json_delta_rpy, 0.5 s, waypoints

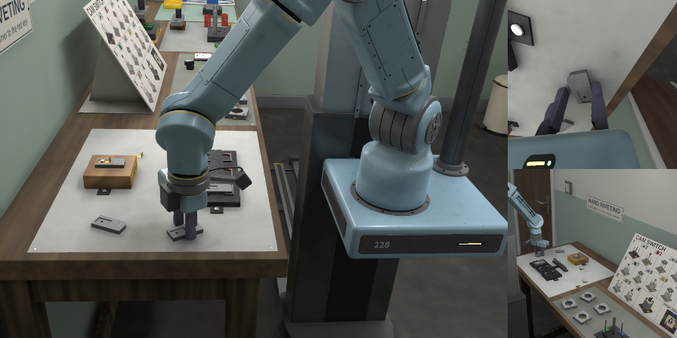R 259 -419 14, -1 0 -100, 88 47 -1, 36. Camera 950 -388 510, -87 9 -48, 8 100 5

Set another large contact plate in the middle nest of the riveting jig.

{"arm": {"position": {"x": -0.2, "y": 0.2, "z": -0.2}, "grip": 0.00}}
